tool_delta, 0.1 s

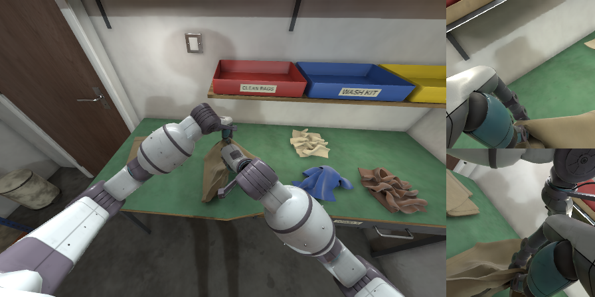R 33 496 391, 4 92 38, -36 -34 87, 0, tips 23 46 153, 36 66 154, 6 68 155. L 25 498 552, 16 98 7, -25 11 -96, 0, tips 20 -49 152, 31 -66 155, 4 -64 155. Base. Head 6 46. Camera 1468, 0 72 70, 100 0 0

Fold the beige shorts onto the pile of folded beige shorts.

R497507481496500491499t502533486i493480491m500488494 L494502478502504494500t505468486i497523489m503513493 B500500500
